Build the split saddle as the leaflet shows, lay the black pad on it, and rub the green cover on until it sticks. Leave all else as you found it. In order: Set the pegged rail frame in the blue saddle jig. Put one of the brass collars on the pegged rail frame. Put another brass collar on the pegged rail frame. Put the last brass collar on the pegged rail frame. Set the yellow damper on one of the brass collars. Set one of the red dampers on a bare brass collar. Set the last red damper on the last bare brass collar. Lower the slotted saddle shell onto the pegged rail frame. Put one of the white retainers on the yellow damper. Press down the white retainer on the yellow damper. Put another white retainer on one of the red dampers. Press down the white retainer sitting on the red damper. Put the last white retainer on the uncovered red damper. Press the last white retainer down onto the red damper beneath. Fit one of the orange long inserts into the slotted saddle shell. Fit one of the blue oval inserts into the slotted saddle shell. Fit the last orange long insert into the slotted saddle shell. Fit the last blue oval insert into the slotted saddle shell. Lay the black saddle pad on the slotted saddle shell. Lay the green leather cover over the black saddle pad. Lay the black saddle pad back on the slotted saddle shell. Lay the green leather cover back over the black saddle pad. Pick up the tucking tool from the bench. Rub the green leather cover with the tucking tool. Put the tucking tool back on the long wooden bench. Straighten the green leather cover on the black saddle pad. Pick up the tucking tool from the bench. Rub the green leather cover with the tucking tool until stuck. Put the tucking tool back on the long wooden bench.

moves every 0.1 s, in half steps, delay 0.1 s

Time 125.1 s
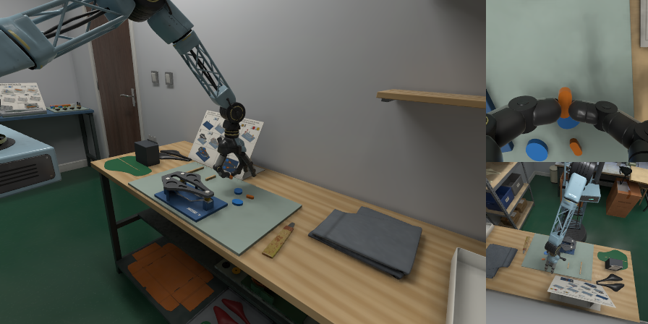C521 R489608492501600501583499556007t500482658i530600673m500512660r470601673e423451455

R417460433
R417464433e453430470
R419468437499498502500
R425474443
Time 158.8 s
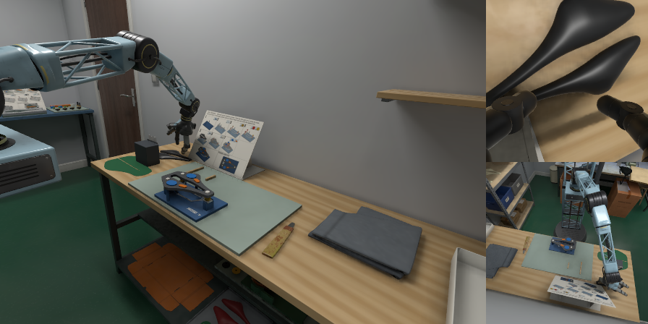C521 R416613597473594523448466578066t500454671i530624657m500544674r470625657e410493482

hold
R500514500
R500530500
R500534500
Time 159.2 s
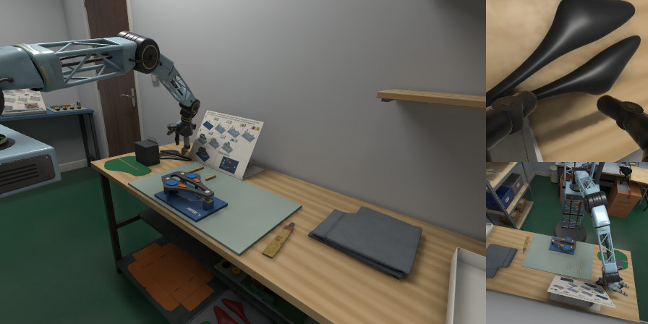C521 R416614597474594524448466578066t500454671i530624657m500544674r470625657e410495482

R498528499
R497514493
R494504487499502502500
R486500477498506503500
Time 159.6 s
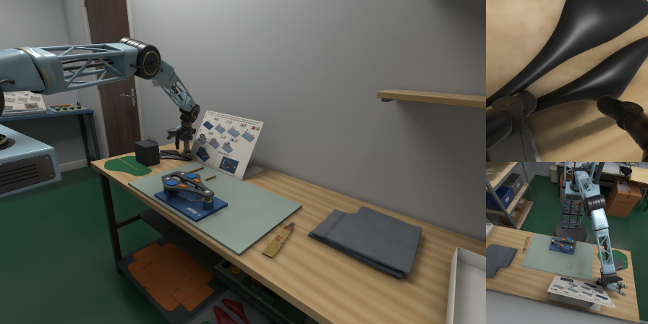C521 R416619596473593523448466578066t500455671i530624657m500544674r470625657e410496482

R481500467497508505500
R475500458495510508500
R475500453494510510500
R474500451494510510500
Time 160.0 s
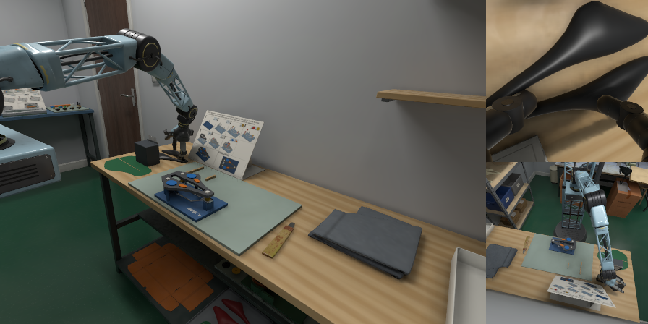C521 R411619589471593523455466583066t500455671i530624657m500544674r470625657e412488480

R472498451495510511500
R474500455496510510500
R480500461495508508500
R484500473496506507500
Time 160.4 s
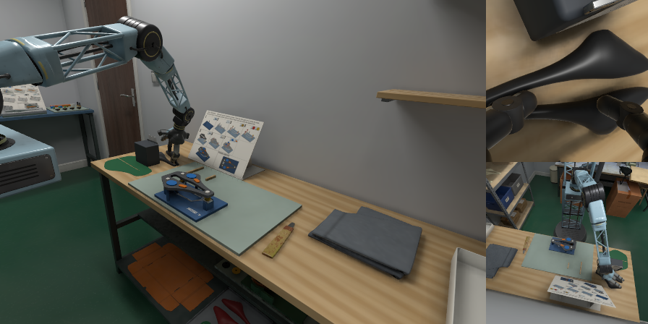C521 R406619579466591522464465587066t500455671i530624657m500544674r470625657e415481476

R489500484
Rt500498501
R499500497499500502500t500499500
hold
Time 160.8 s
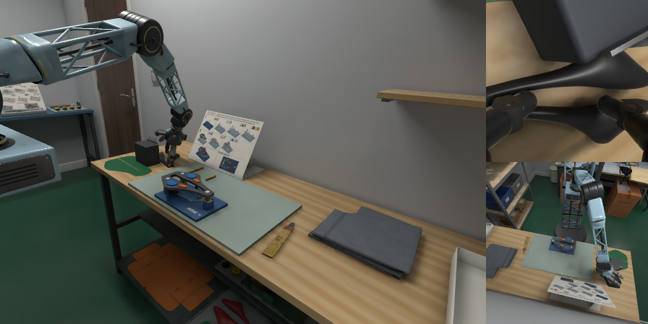C521 R404619576465591522467466588066t500454672i530624657m500544674r470625657e416480475

hold
R500490500t500503495m500496495
R501478498t500507489m500493489
R502470497501506498500t500510487m500491487
